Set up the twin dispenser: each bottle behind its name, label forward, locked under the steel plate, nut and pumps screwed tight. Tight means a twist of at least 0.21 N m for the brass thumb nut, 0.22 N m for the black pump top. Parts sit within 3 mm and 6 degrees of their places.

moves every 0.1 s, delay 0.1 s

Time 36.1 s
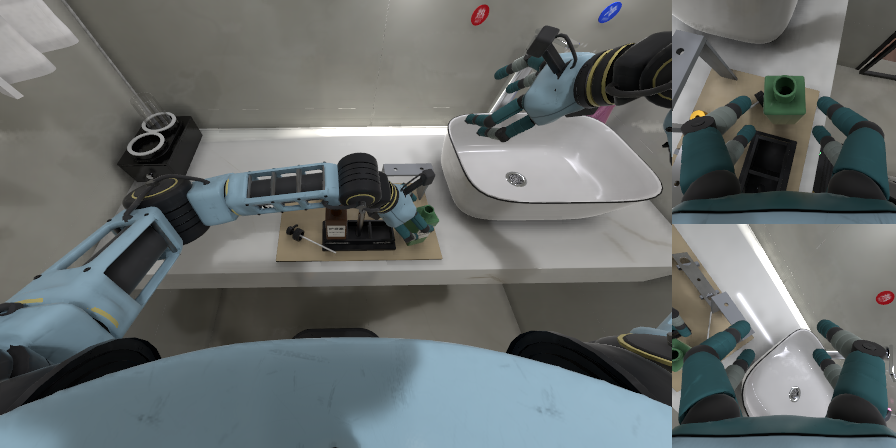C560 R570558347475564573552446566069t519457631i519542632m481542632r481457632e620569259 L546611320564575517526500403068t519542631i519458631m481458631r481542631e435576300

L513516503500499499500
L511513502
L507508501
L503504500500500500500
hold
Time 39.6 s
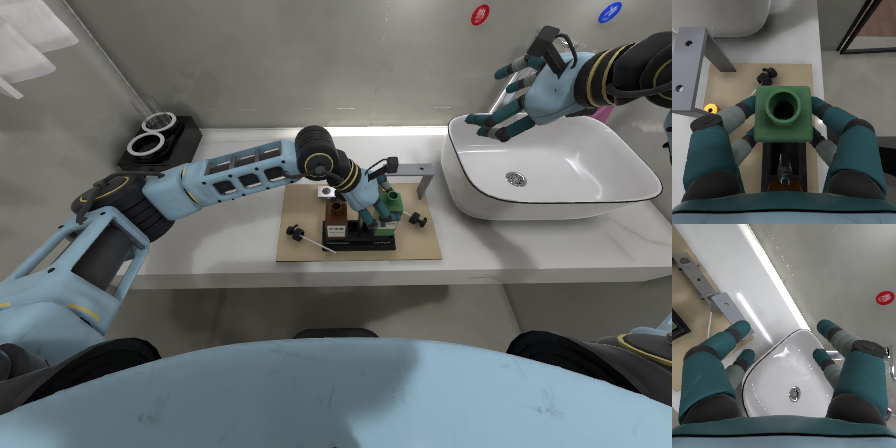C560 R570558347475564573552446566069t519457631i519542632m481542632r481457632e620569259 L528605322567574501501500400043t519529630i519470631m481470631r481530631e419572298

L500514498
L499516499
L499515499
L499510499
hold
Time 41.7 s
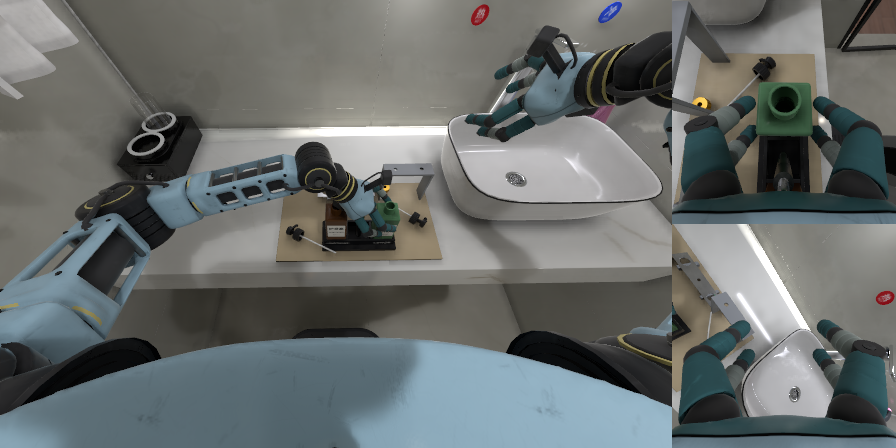C560 R570558347475564573552446566069t519457631i519542632m481542632r481457632e620569259 L526611322567574501501500400059t519538631i519463631m481463631r481538631e416574296

L475459505500500507500
L481453513499500513500t500499500i500502500m500502500r500498500
L486455528499500520500i500501500m500501500r500499500
L487464540499500524500m500501500r500499500
L486481549499500525500t500499500
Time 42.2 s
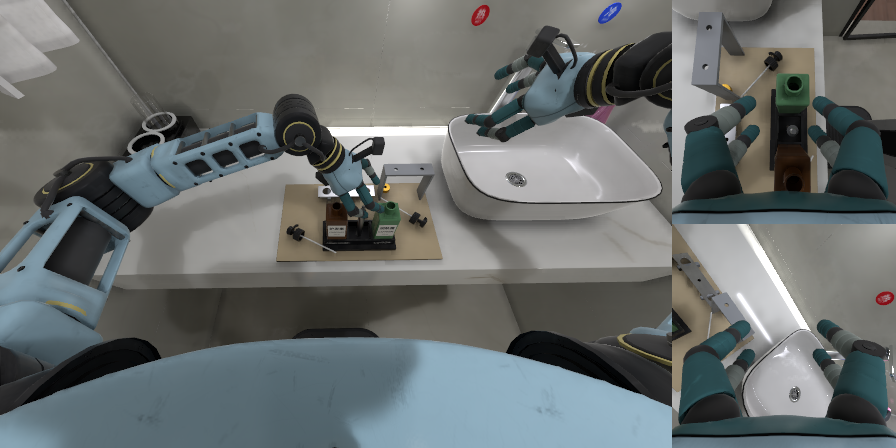C560 R570558347475564573552446566069t519457631i519542632m481542632r481457632e620569259 L516592330550586501501500400057t519537631i519463631m481463631r481537631e418560302

L484498552500500525500
L484517550500500523500
L486531545501500521500
L489544537501499519500
L491551529501499517500
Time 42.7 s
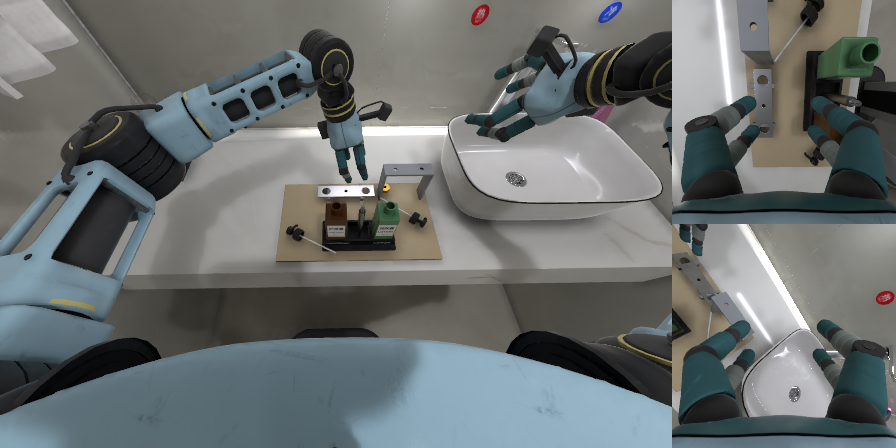C560 R570558347475564573552446566069t519457631i519542632m481542632r481457632e620569258 L510598350522598499501499400057t519536631i519463631m481463631r481536631e438552306

L493553521501500515500
L495551514501500513500
L497542508502500509500
L498531504502500507500
L498517502
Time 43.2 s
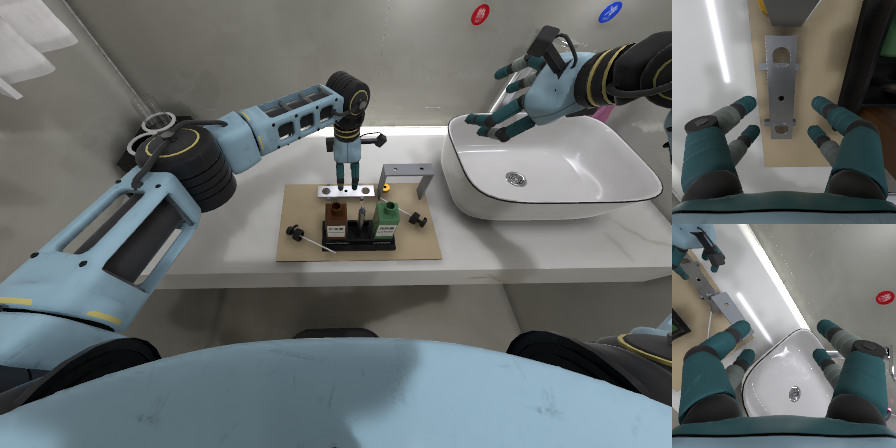C560 R570558347475564573552446566069t519457631i519542632m481542632r481457632e620569258 L507620358502600499501499400057t519536631i519463631m481464631r481536631e452558304

hold
hold
L499500499
hold
hold
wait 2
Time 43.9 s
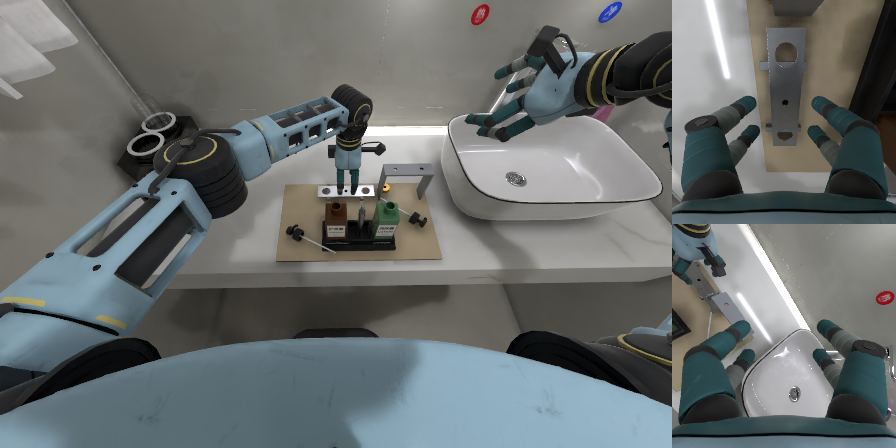C560 R570558347475564573552446566069t519457631i519542632m481542632r481457632e620569258 L507623358500600500501500400057t519536631i519463631m481464631r481536631e454559304

hold
L499499498
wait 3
L499506498
L499513497
L499518497
L499519498
L499518498
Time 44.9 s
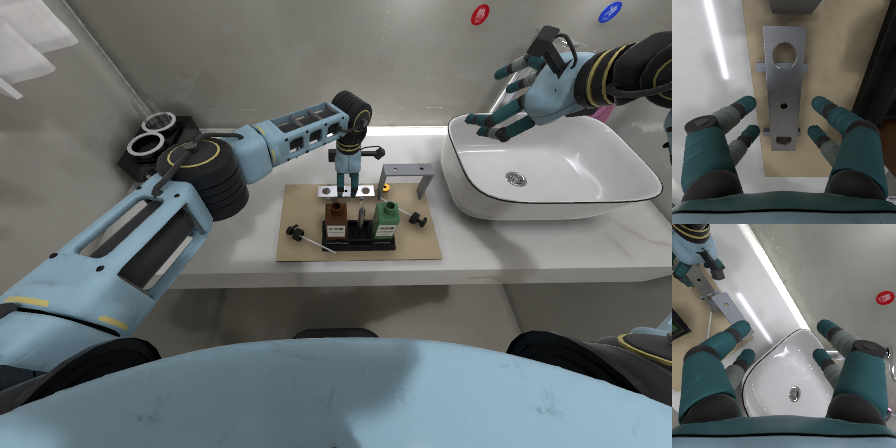C560 R570558347475564573552446566069t519457631i519542632m481542632r481457632e620569258 L507628358500600500501500400057t519536631i519463631m481464631r481536631e454561303

L499516499
L499510498
hold
L499500499
Lt500494500i500506500m500506500r500494500
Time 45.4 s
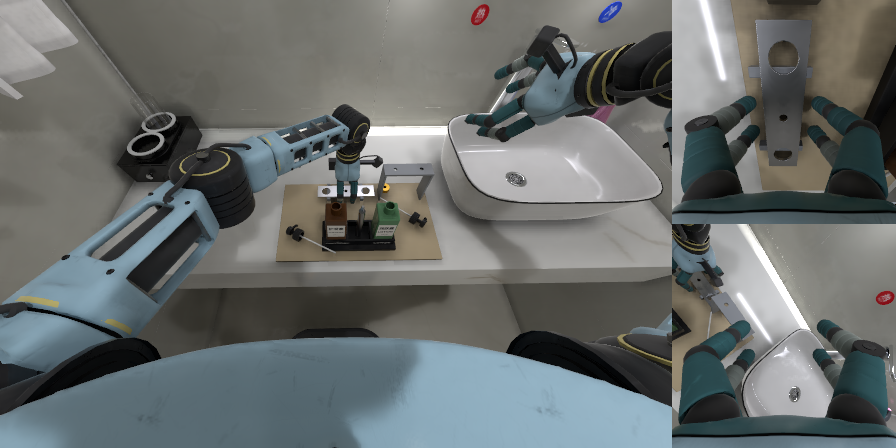C560 R570558347475564573552446566069t519457631i519542632m481542632r481457632e620569258 L507633358500600500501500400057t519536631i519463631m481464631r481536631e456563303

Lt500488500i500512500m500512500r500488500
Lt500488500i500512500m500512500r500488500
Lt500497499i500505499m500505499r500495499
Lt500495498i500509498m500509498r500492498
Lt500491497i500514496m500514496r500487496
L499498498i500513497m500513497r500487497
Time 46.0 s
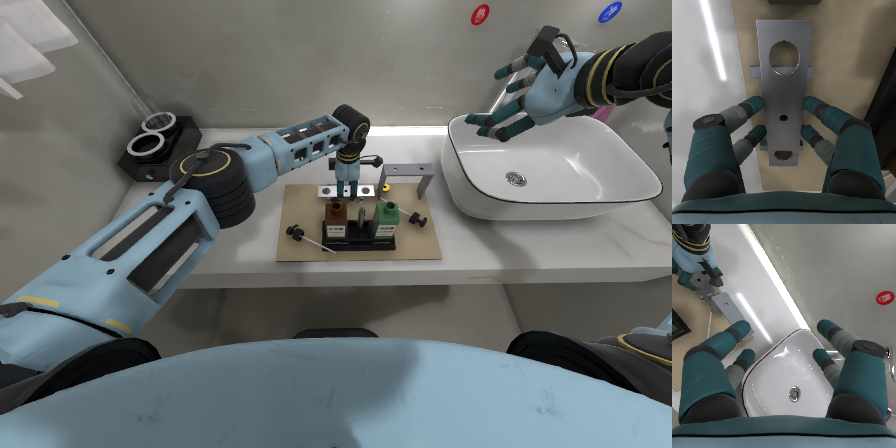C560 R570558347475564573552446566069t519457631i519542632m481542632r481457632e620569258 L507633358500600500501500400037t519526631i519473631m481473631r481527630e456563302

L499490498
L498480498
L496467494
L494457487
L492448479
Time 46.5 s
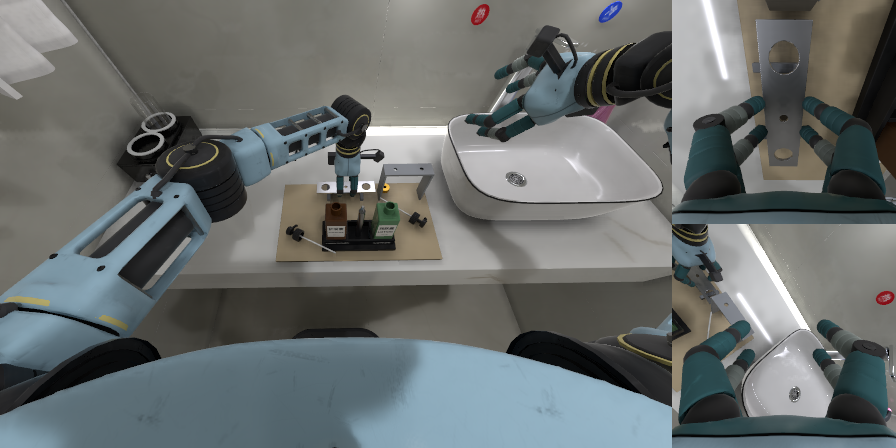C560 R570558347475564573552446566069t519457631i519542632m481542632r481457632e620569258 L506624356500600500501500400037t519526630i519473631m481473631r481526631e450559304

L490444471
L490443465
R499499498 L492445460
L495449455
L499453451
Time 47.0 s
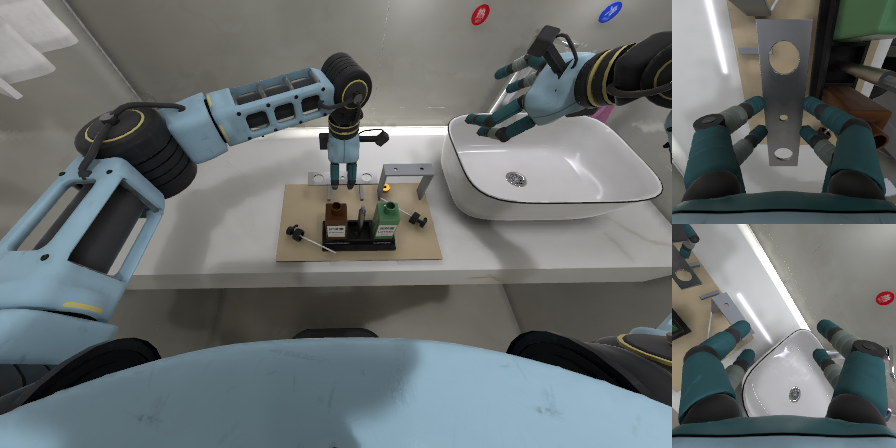C560 R570558346475564573552446566069t519457631i519542632m481542632r481457632e620569258 L503600342500600501501501400037t519526630i519473631m481473631r481526631e435549306

L505461446
L511471445
L522490456
L530507471
L528519487
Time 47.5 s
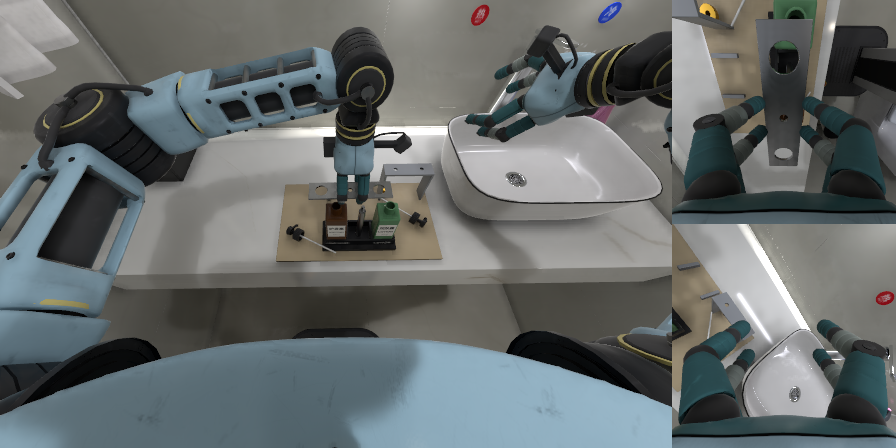C560 R570558347475564573552446566069t519457631i519542632m481542632r481457632e620569259 L510590322500600501501501400037t519526630i519473631m481473631r481526631e436545306

L517521497
L506514501
hold
hold
hold
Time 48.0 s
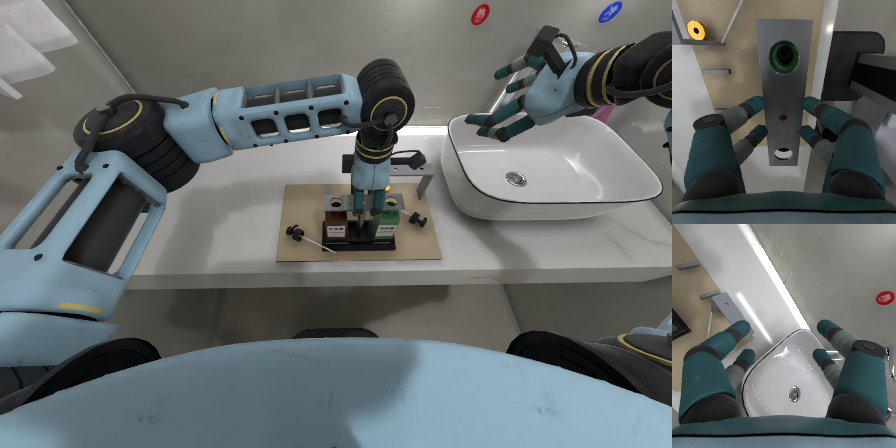C560 R570558346475564573552446566069t519457631i519542632m481542632r481457632e620569258 L515596321500600500501500400037t519526630i519473631m481473631r481526631e440548306

hold
L500500499
L500500499500500501500
L499501498
L499502498
